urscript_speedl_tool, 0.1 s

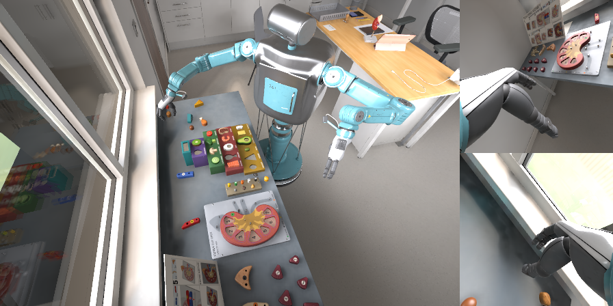R -393 894 977, 0 100 0, -89 0 -46, 49, tips 15 15 125, 24 79 126, 6 79 125. L 383 789 536, 0 100 0, 37 0 93, 96, tips 15 12 123, 21 -106 124, 4 -106 125. Base. Camera 1032, -3 79 61, 100 4 0

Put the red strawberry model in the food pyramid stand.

speedl(in_tool([-0.236, 0.027, 0.008, 0.00, 0.02, 0.94]), a=5) # right
rq_move(125) # right
set_thumb([0.000, 0.000, 0.000]) # right
set_index([0.000, 0.000, 0.000]) # right
set_middle([0.000, 0.000, 0.000]) # right
speedl(in_tool([0.000, 0.000, 0.000, 0.00, 0.00, 0.00]), a=5) # left
rq_move(0) # left
set_thumb([0.000, 0.000, 0.000]) # left
set_index([0.000, 0.000, 0.000]) # left
set_middle([0.000, 0.000, 0.000]) # left
set_base([0.000, 0.000, 0.00])
